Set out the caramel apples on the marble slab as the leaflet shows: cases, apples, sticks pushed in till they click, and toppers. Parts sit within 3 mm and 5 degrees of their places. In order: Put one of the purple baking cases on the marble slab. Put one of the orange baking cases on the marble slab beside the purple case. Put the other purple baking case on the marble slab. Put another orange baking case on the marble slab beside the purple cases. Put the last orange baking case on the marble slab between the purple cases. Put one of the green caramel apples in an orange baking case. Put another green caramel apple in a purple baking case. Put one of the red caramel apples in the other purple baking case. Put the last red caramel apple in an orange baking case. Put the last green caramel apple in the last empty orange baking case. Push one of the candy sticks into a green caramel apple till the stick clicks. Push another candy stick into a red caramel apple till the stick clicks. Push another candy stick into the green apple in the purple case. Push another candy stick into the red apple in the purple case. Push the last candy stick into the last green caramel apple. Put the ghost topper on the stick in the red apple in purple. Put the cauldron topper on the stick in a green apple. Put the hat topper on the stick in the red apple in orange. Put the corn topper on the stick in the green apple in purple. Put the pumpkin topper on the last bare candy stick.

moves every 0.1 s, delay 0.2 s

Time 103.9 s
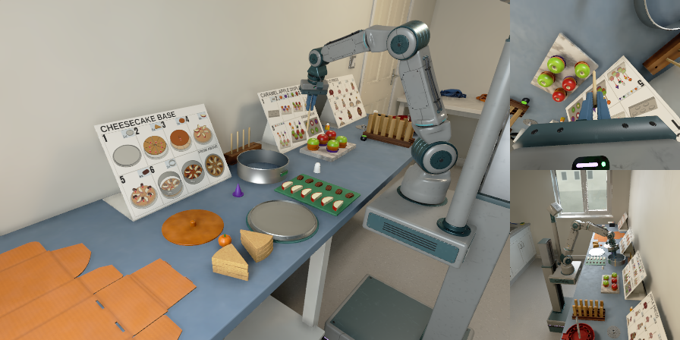C524 R565581594496596528401499486007e620504509

R555500518
R553500521
R550500523
R545503520
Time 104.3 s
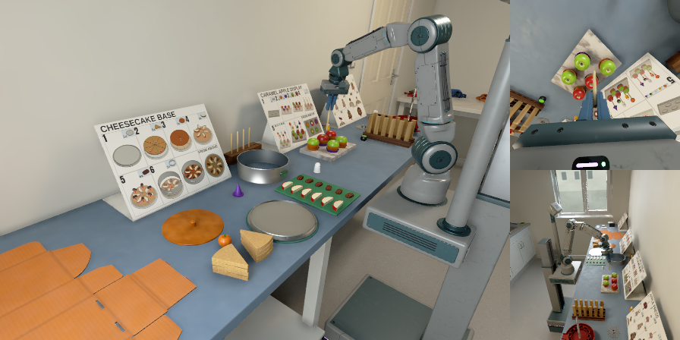C524 R587581599496596528401500486007e632501510

R535506515
R524508511
R512508506
R504506502
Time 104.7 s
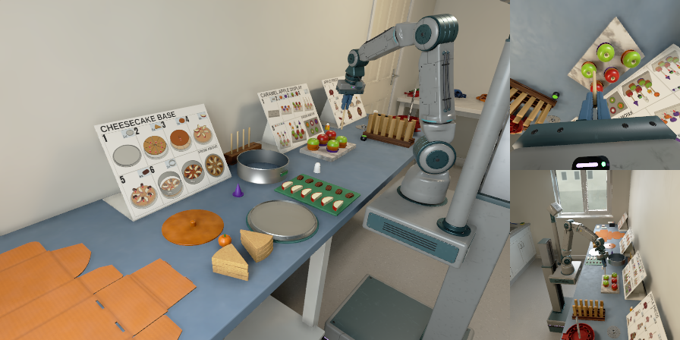C524 R604583607496596528401500486007e634500512

hold
hold
hold
R499504507
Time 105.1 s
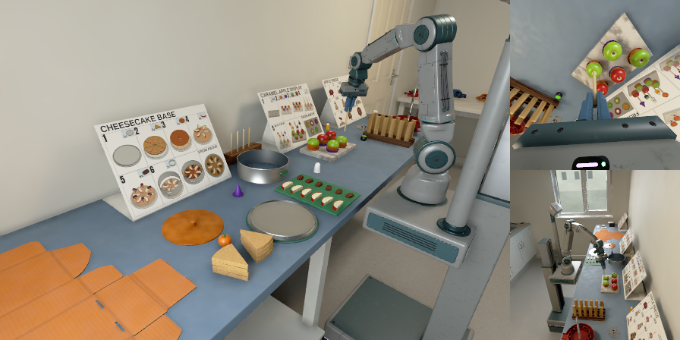C524 R605585608496596528401500486007e634501513

R499509514
R499517517
R500520514
R500519508500500500500e483507510
R500515503
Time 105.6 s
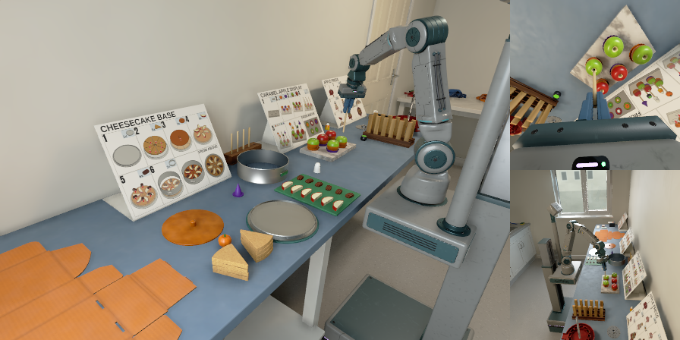C524 R605589613496596527401500486007e627503518

R500513500
R501513500
R501515500
R500517500
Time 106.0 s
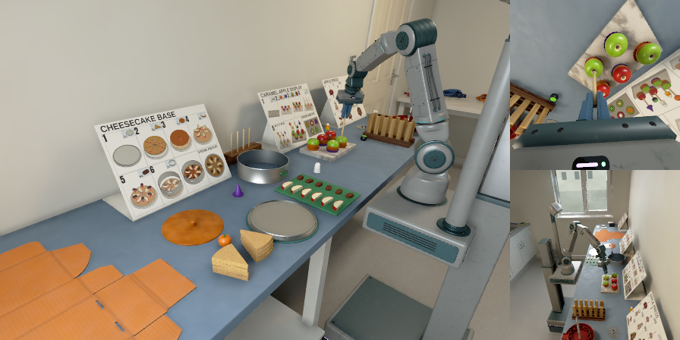C524 R605596614496596527401500486007e623505520

R500518500
R500516500
R500513500
hold
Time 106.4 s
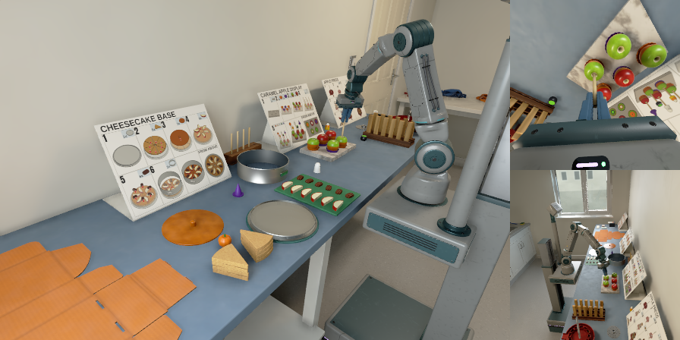C524 R605601614496596528401500486007e621505522

hold
hold
R499501500
R499496500
R499495500
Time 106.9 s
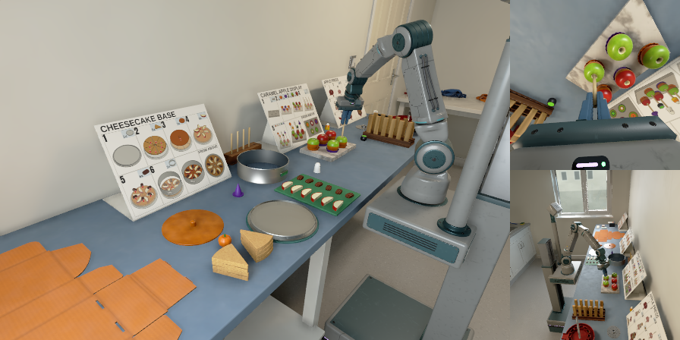C524 R605601614496596528401500486007e622505521

hold
R501498500
hold
hold
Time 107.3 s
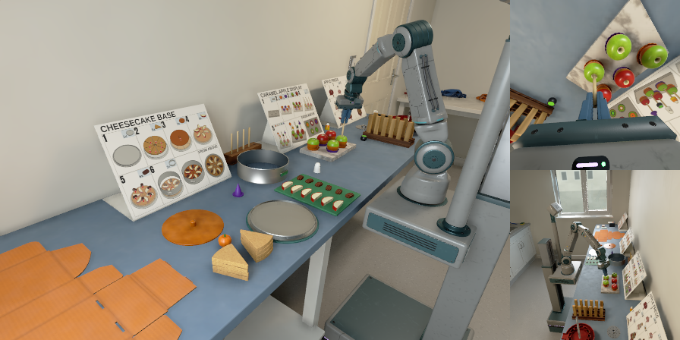C524 R605600614496596527401500486007e622505521

hold
R499501501
R499503502
R499503502
R500503501500500500515
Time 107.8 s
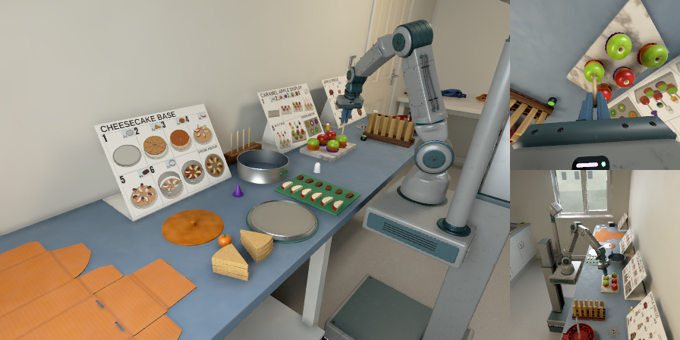C524 R605601615496596527401500486007e621506522

hold
hold
hold
hold
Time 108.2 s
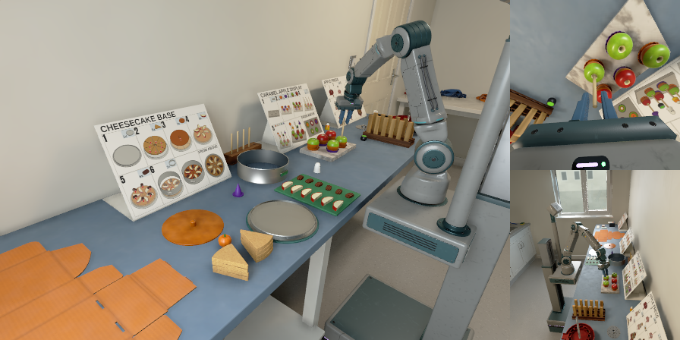C524 R605601615496596527401500486022e621506522

hold
R500500500500500500478
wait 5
R500498500
R500496500
hold
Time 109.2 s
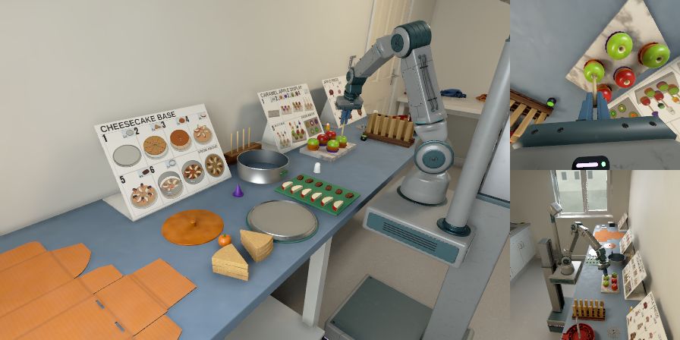C524 R605601615496596527401500486007e621506522

hold
hold
R500501499
R500502499
R500503499
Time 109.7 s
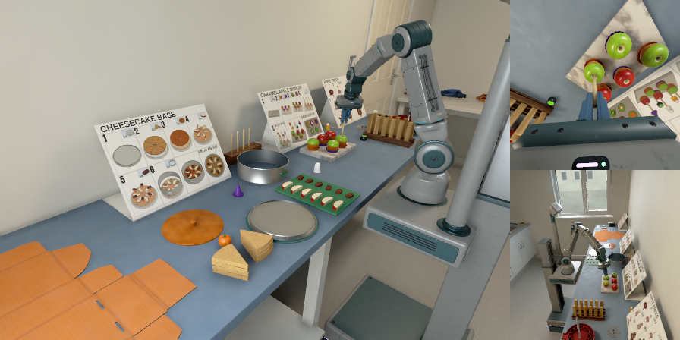C524 R605600615496596527401500486007e621506522

R500502500500500500515
R500501500
hold
hold
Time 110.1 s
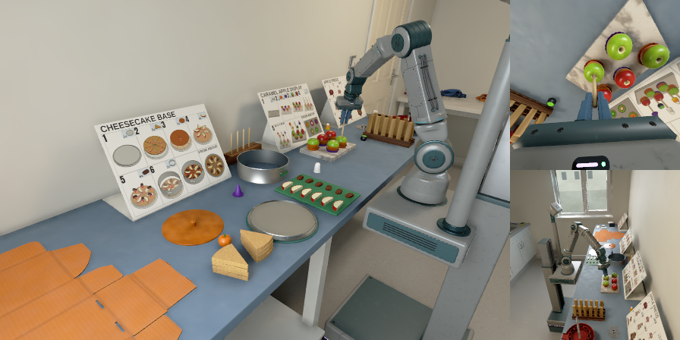C524 R605601615496596527401500486022e621506522

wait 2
R500492500
R499484500
R494475499
R487472497
R470476493
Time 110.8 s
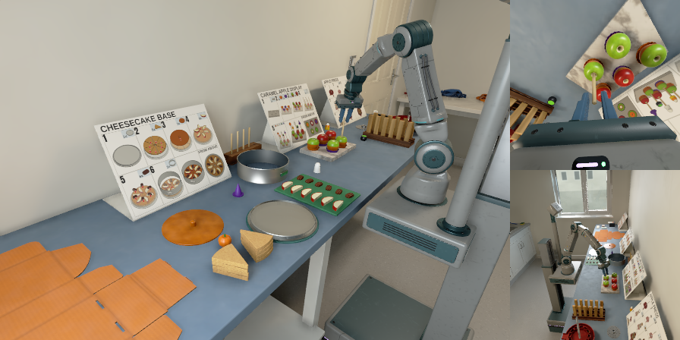C524 R604597615496596527401500486022e623505520

R456486489
R447495487
R445498486
R446499486
